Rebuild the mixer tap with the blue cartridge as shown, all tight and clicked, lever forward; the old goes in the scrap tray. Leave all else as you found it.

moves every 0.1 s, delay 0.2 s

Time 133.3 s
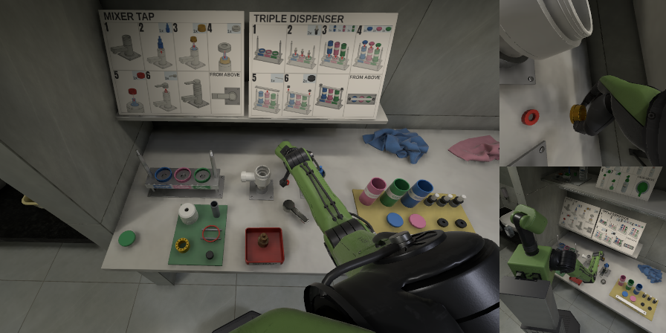C553 R540688397546582534441500580018t515525624i516570625m506544565r490541557e552631293 E475553

R499497500
R500486499500502501500
R501473497500504502500
R504456494502506502500
R508445489503506502500
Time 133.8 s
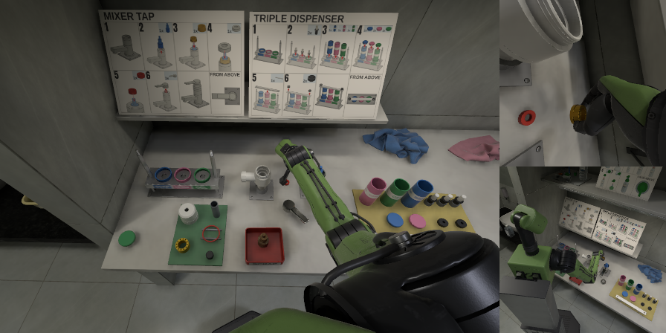C553 R540684397546582533442500582018t515525624i516570625m506545563r490542556e553631293 E475553

R516444481503507500500
R525452471502508498500
R533470460499509497500
R536489455497509496500
R530507462496507498500
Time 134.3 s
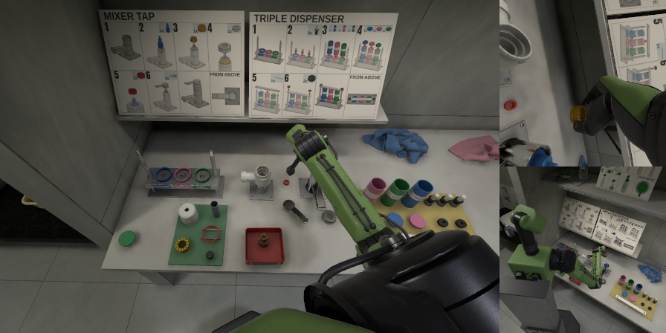C553 R548659387550581531452496588018t515525624i516570625m506545563r490542556e567629287 E475553

R521518474497505501500
R511523487499501502500
R504522495499497500500
R500519499499495499500
R499516499500496500500
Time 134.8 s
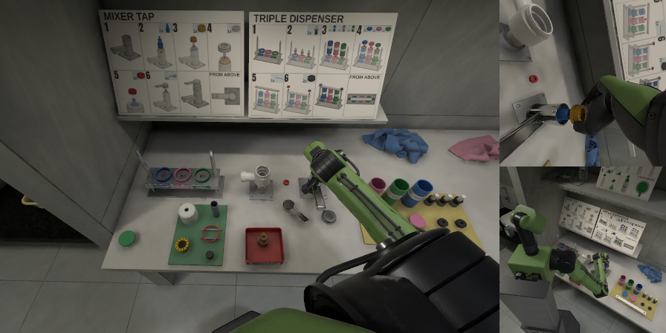C553 R559665372552582524459499591018t515525624i516570625m506545563r490542556e583624277 E475553

R500514499500496500500
R500512499500497500500
R500507499
hold
hold
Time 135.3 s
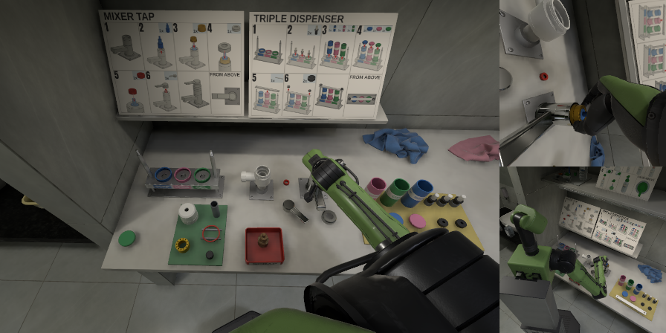C553 R559673372551582527453500588018t515525624i516570625m506545563r490542556e582626274 E475553

R500500500499502501500
R500500501499507503500
R501499502497518509500
R501499503495529514500
R502499504496536517500
R503499503498538518500
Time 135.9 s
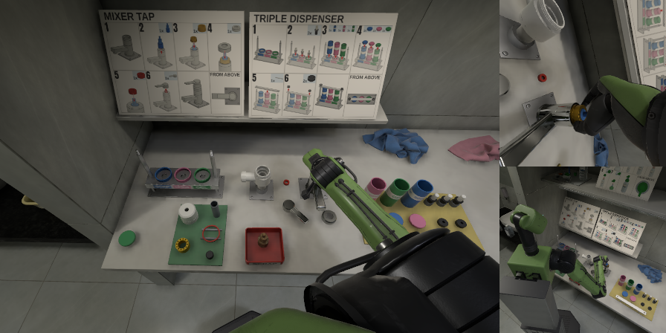C553 R559673372548585519464499593018t515525624i516570625m506545563r490542556e580626276 E475553

R504499502501539518500
R504499501503539518500
R504499500506539518500
R504500499509538518500
R504500498513536518500t505522493i503478493r500501499
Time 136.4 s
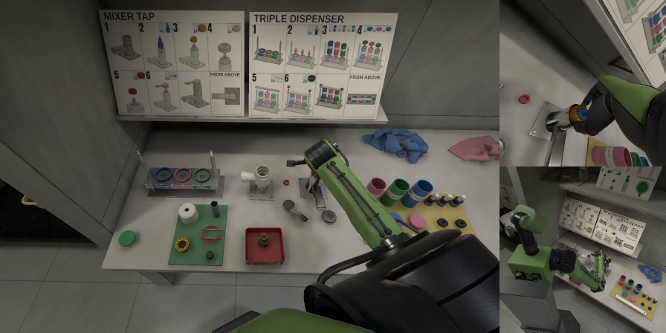C553 R560673372521598494530500595018t514525624i516570625m506545563r490542556e574627284 E475553

R504501496516533518500t504517496i502483496
R503501496516524516500t501506499i500494499r499500500
R502501497512513511500t499499500i499501500r500499501
R500500500500499500500t499498500i500502500
R498500503489487490500t499497500i500503500
